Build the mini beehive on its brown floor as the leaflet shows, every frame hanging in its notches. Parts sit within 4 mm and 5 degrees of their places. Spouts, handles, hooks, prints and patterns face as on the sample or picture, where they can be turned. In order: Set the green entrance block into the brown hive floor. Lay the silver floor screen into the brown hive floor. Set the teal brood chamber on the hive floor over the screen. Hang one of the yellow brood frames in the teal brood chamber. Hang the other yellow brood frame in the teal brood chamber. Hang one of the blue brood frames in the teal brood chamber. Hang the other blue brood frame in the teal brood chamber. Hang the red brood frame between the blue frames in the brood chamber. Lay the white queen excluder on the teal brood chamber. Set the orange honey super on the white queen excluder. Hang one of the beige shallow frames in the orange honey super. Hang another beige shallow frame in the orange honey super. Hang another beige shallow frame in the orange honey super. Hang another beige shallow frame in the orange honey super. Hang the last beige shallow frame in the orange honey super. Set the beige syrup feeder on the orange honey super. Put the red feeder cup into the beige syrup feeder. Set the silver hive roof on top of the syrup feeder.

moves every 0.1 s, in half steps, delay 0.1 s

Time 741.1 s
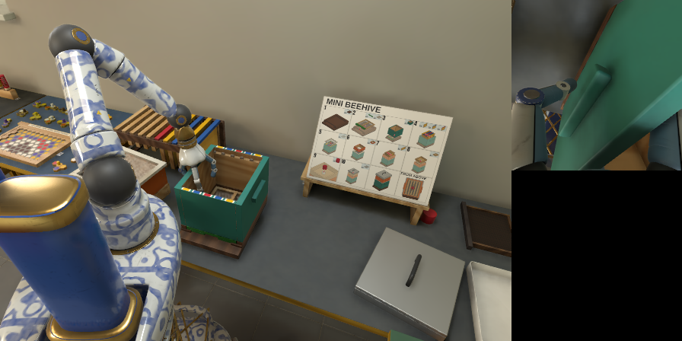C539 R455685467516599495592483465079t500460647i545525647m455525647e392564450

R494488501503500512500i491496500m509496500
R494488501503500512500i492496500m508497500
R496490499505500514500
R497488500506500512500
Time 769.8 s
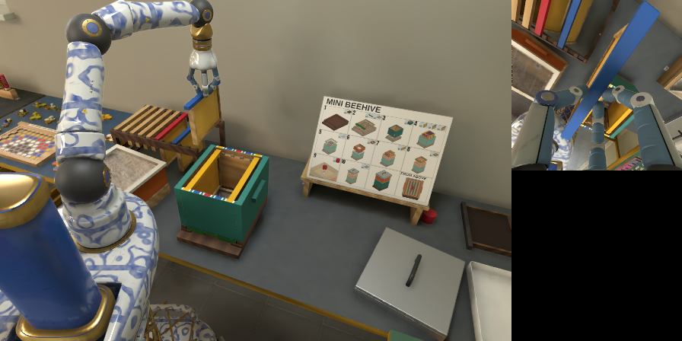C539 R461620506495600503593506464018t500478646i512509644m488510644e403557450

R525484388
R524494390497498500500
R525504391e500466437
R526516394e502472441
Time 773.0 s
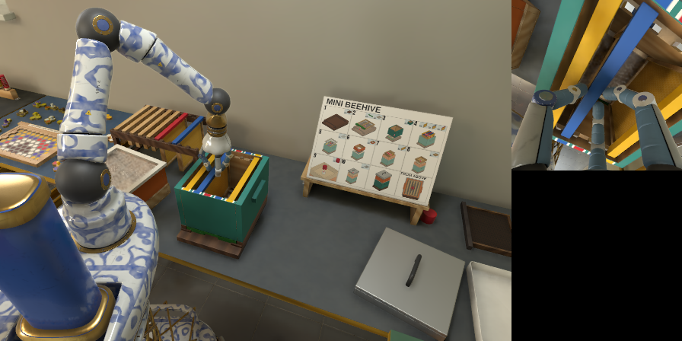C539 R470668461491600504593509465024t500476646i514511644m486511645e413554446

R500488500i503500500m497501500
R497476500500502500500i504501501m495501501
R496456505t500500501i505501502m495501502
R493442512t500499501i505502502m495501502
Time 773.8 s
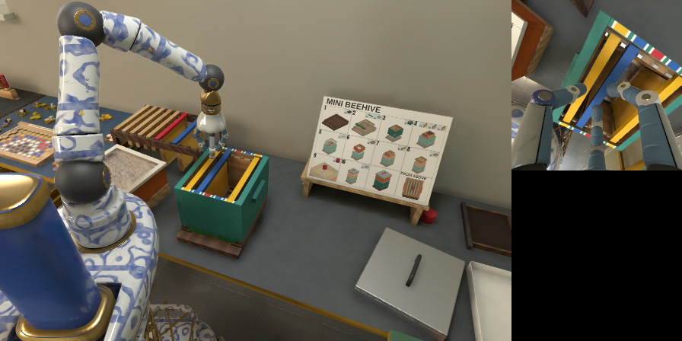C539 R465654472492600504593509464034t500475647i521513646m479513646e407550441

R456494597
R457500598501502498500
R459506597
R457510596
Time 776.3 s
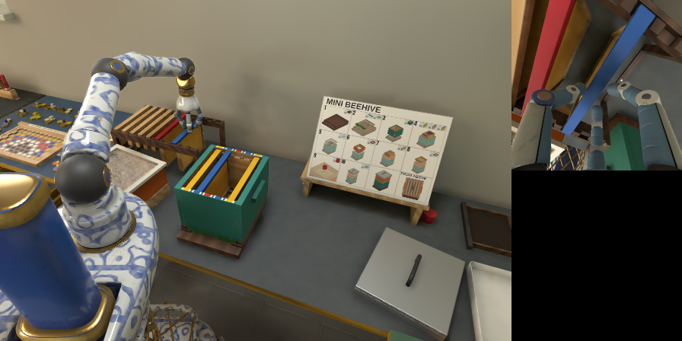C539 R436677543495600502593505463033t500475647i521512647m479512646e399593474

Rt500499500i495497500m504498500
Ri495497500m502499500
Rt500505498i496497498m504498498
Rt500509497i493496496m507496496
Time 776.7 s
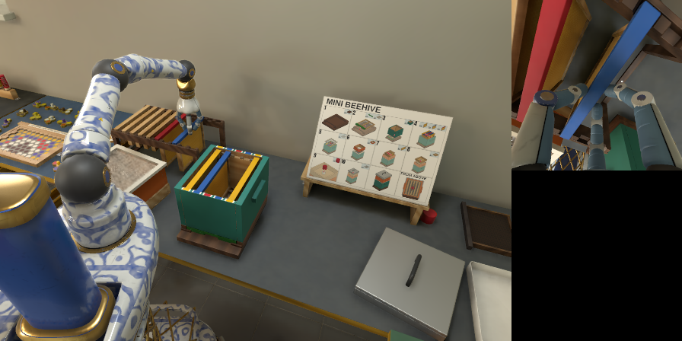C539 R436678543495600502593505463027t500476647i517510647m482510647e399593474

R500496500t500512496i491494494m510494495
R500486500
R501470498m506494497
R500444497t500510496i495494497
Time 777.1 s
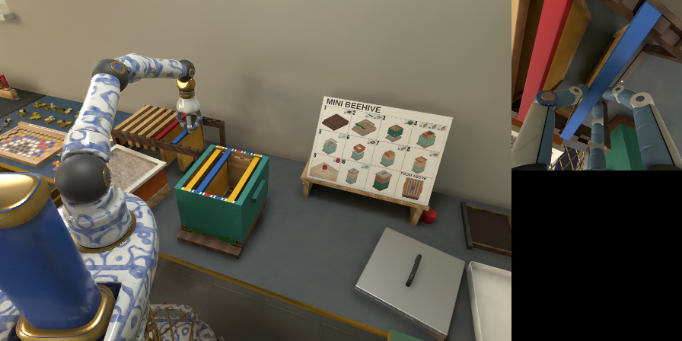C539 R436677543495600502593505463019t500479646i513510645m487510645e399592474

R498418499500502500500i494494497m505495497
R500402500
R501396498
R501392498e511472486
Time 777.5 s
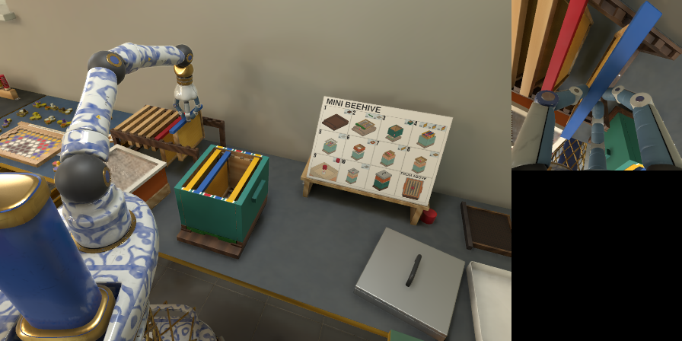C539 R436661543495600503593505462019t500479646i512510645m488510644e399585471

R501394498e514478488
R502402497e519480489
R509412489e520478487
R524428463
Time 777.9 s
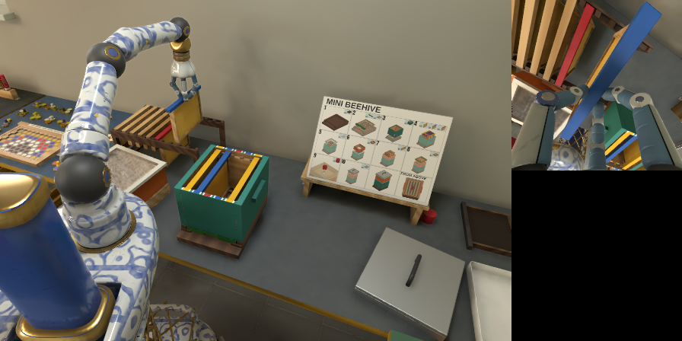C539 R436639543495600503593505462019t500479646i512510645m488510644e402580468

R540444438
R550456422
R556466414
R555474411
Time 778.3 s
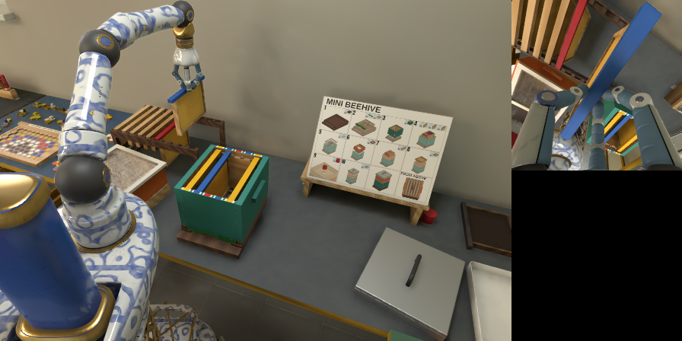C539 R445625529495600503592506462019t500479646i512510645m488510644e402565459

R555478411498498499500
R556480410
R556480410e506464459
R555480409e508468460
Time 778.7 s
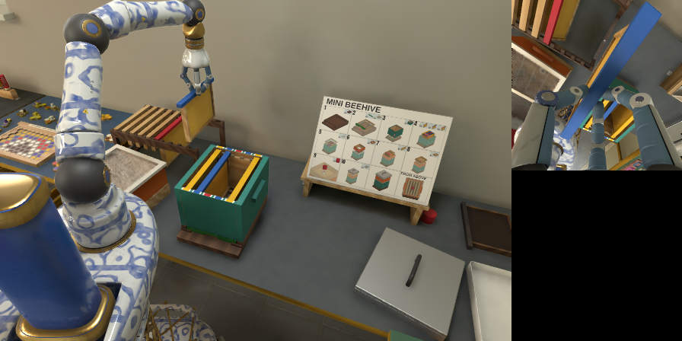C539 R455621512495600503593506463019t500479646i512510645m488510644e402557451

R553482407497498500500e512468459
R553484407e514470458
R553488407e514474458
R553494407e515476461
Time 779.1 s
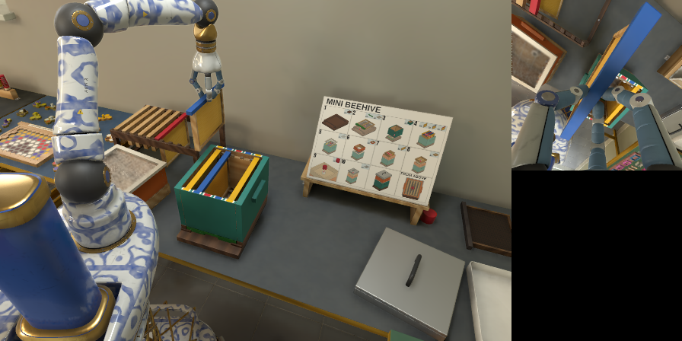C539 R467617490494600503593506464019t500479646i512510645m488510644e406549439

R555498406e518480463
R553504407e519484469
R552508409
R551518413
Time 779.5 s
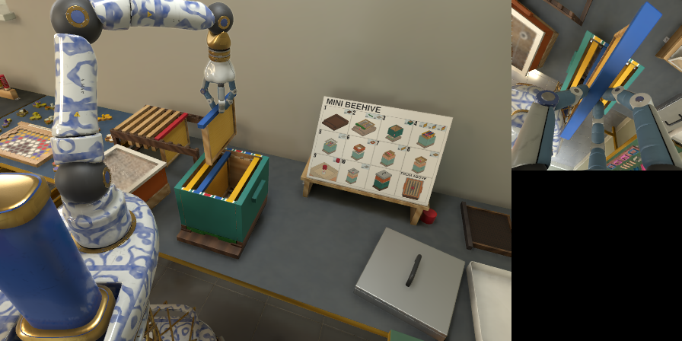C539 R477618472494600503593506464019t500479646i512510645m488510644e409546433

R547528422498498499500
R533532447
R516530472
R506520492
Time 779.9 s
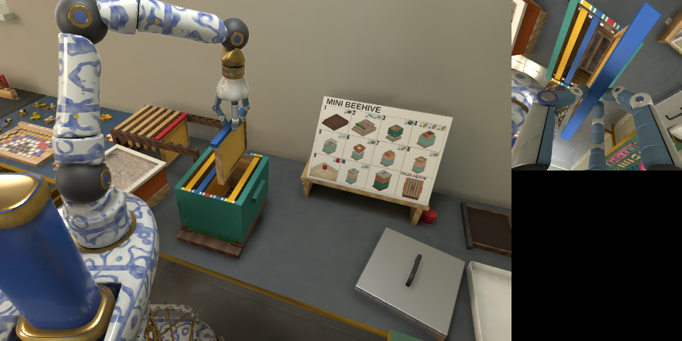C539 R486624455494600502593506465019t500479646i512510645m488510644e414545431

R501506498
hold
Ri495493496m504494497
R499500502
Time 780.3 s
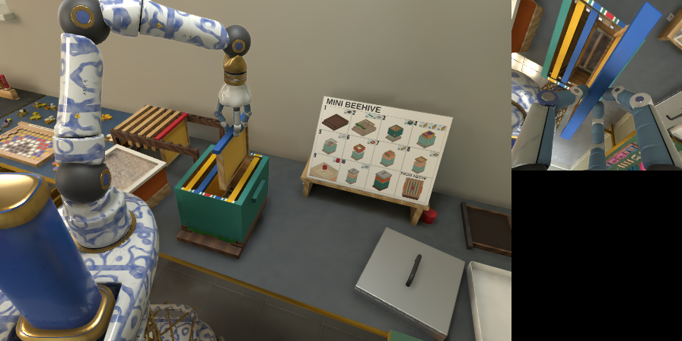C539 R487626455495600502593506465019t500479646i512510645m488510644e414545431

R500506503502500504500
R500512503504500508500
R500522503
R500536500
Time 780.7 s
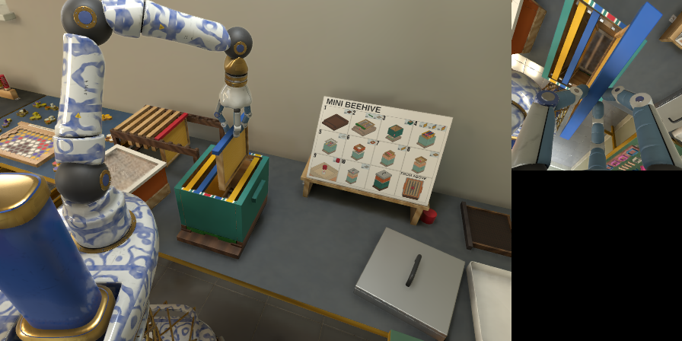C539 R487627455492600503593509465018t500479646i512510645m488510644e415546432

R500560500
R500582500
R500594500
R500596500e520530540
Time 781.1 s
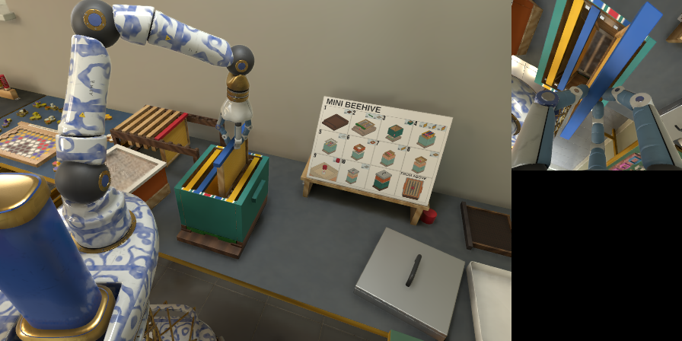C539 R487642455491600503593510465018t500479646i512510645m488510644e419550438

R500592500e521532541
R499584502
R498562499
R500542497
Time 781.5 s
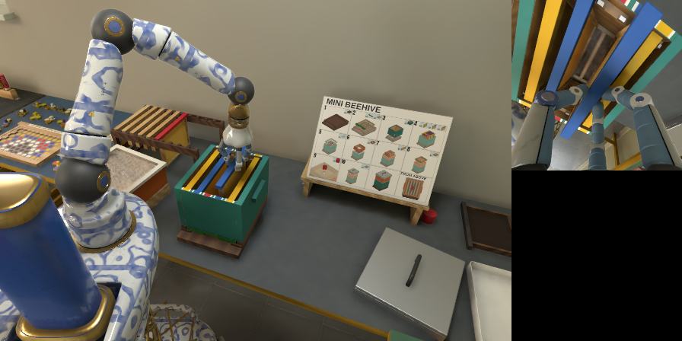C539 R486659456491600503593509465018t500479646i512510644m488510644e423555445

R500528500
R500522500t500507497i497495497m503495498
R500514500t500502499i499498499m501498499
R500506500t500499500i501500500m499500500
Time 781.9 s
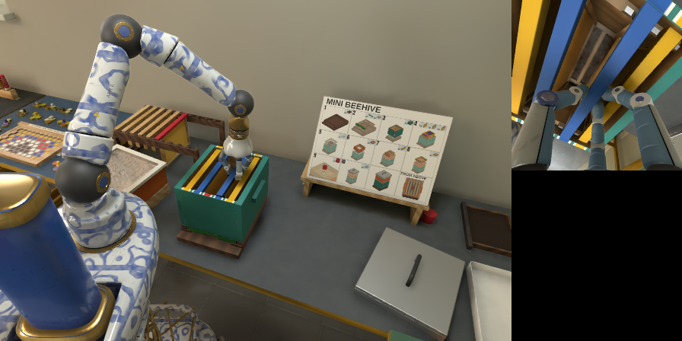C539 R486667455491600503593509465018t500479646i512510644m488510644e425558447

Rt500499500i501501500m499501500
Rt500499500i502501500m498501500
Rt500498500i502501500m498501500
Rm498501500
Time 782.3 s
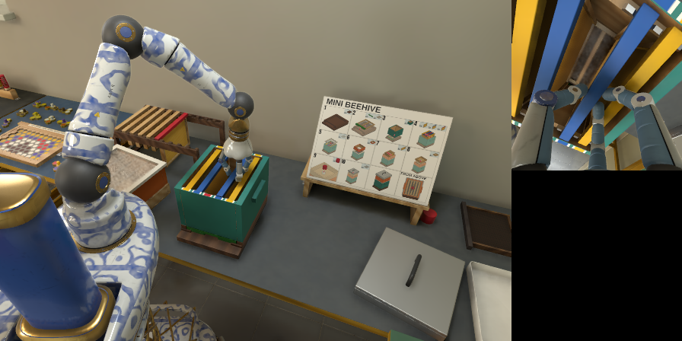C539 R486668455492600503593509465022t500476647i513511644m487511644e426558447

Rt500500499i502500500m498500500
R501492498500498500500i502500500m498500500
R501480498t500501500
R500458497i502501500
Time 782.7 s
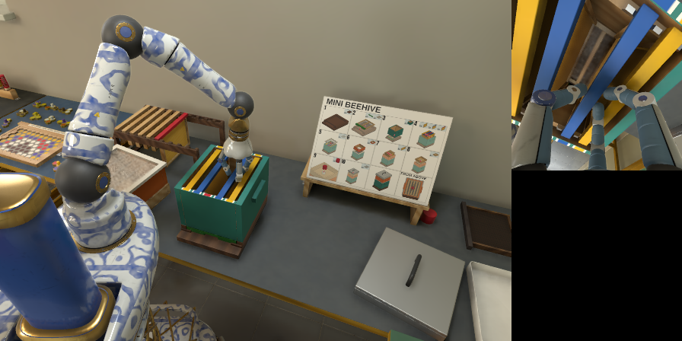C539 R486667455492600503593509465025t500476646i515511644m485511644e426558447

R500438500i504501501m497501501
R500440500i504501502m496501502
R500456500i504500502
R500476500m497500501
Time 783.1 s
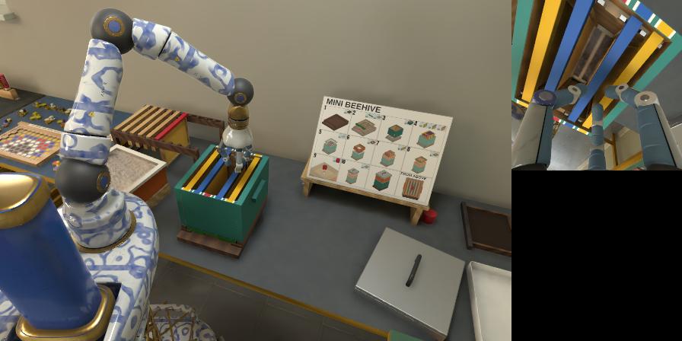C539 R486656455492600504594509466029t500476647i519512646m482512646e421553442

hold
R500498500i501500500
hold
hold
B502495500
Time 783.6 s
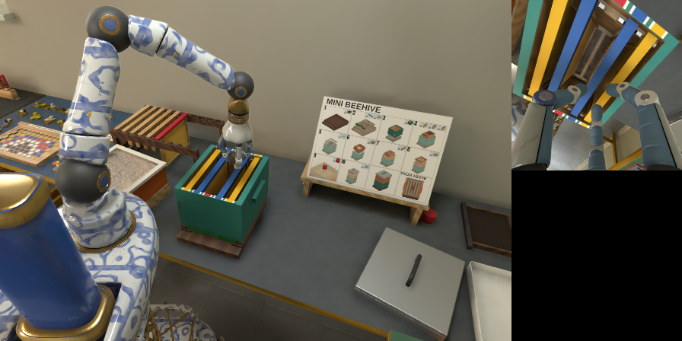C539 R487654455491600503594509466031t500476647i520512646m479512646e421552441

B506486500
B508480501
B507484501
hold
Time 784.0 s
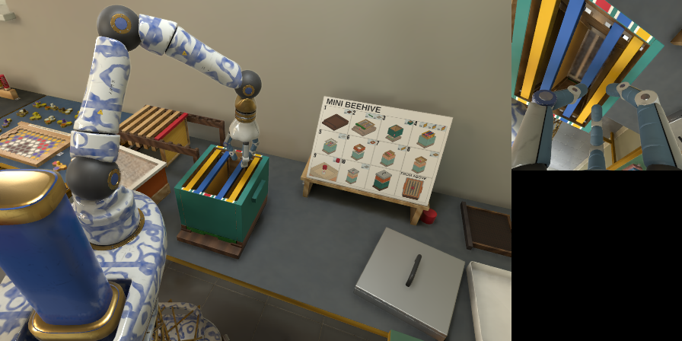C539 R493654458491600503594509466031t500476647i521512646m479512646e426552444

hold
hold
hold
hold
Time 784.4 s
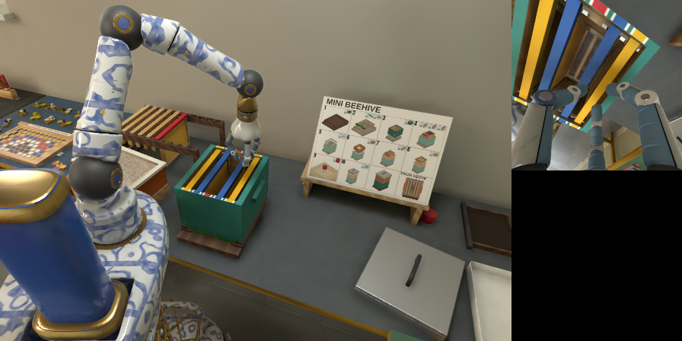C539 R493654458491600503594509466031t500476647i521512646m479512646e428552444

hold
R487500513t500498500i502501500m498501500
R475502529
R456504552
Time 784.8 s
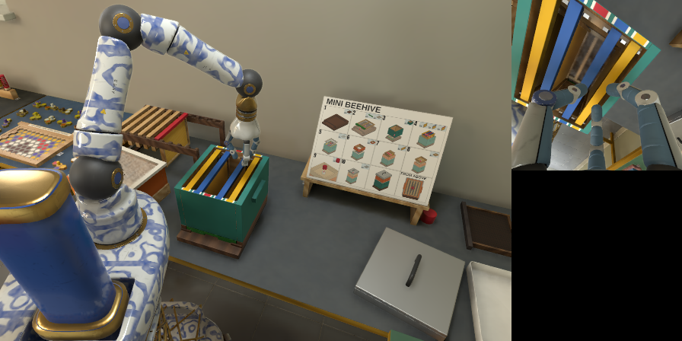C539 R491654460491600503594509466033t500475647i521512646m479512646e427552444

R441506571
R431506581
R428504584500502500500
R430504582
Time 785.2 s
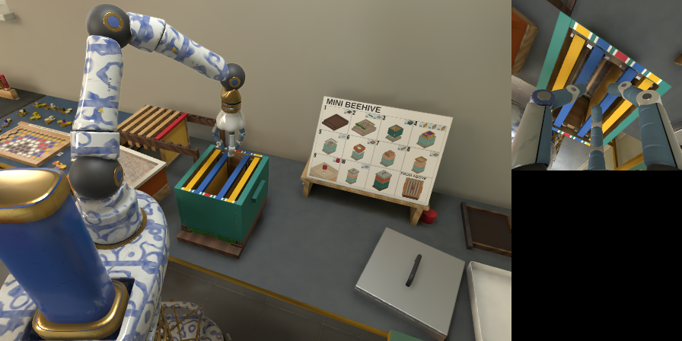C539 R477655477492600503593509465036t500474647i522513647m478513646e417553448

R430504582501500498500
R430504582501500498500
R430502582e456520524
R430502582500502500500e458524526
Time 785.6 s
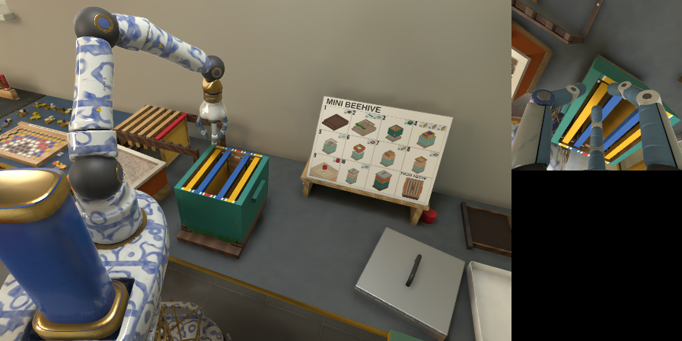C539 R464656493493600503593508465036t500474647i522513647m478513646e410555450

R428504584
R430504582
R430506582
R431508581
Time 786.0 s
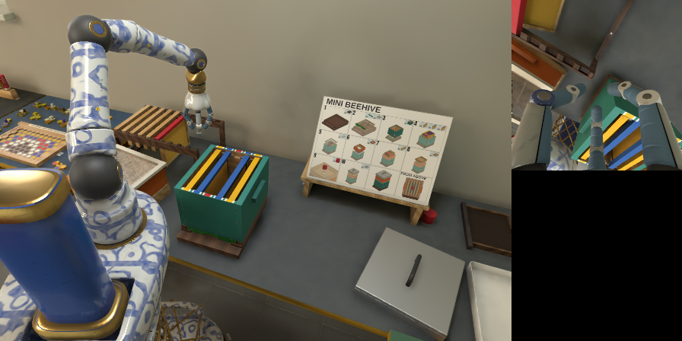C539 R447657513493600502593507464036t500474647i522513647m478513646e400562458

R431510581501500498500
R432510582501502498500
R430514582
R432520579
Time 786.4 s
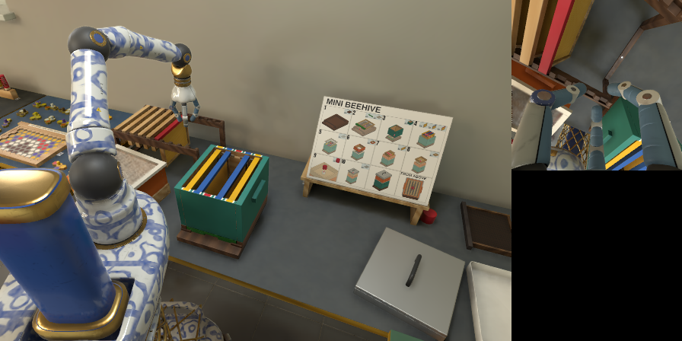C539 R433659531494600502593506463036t500474647i522513647m478513646e395571464

R435524579
R437534575501500498500
R446544567
R463544545
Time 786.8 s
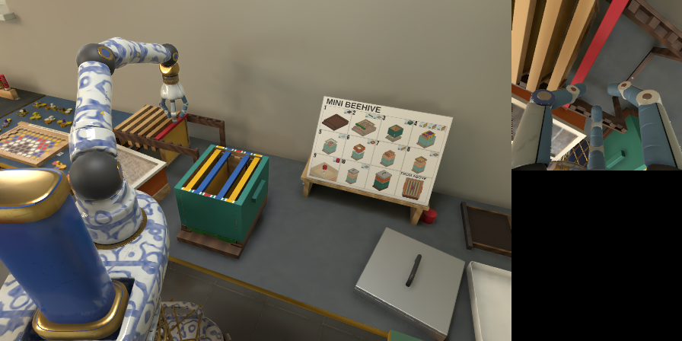C539 R421665546496600502593505463036t500474647i523513647m478513646e394581470

R483536522
R496522509
hold
hold
